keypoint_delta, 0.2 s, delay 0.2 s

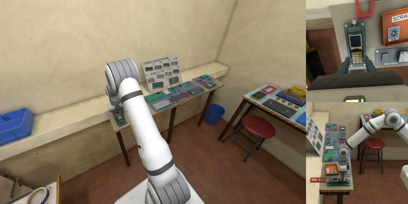R -251 654 608, 1 100 0, 86 0 51, 45. Camera 712, 0 65 76, 100 0 0

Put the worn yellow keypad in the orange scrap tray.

R501512500
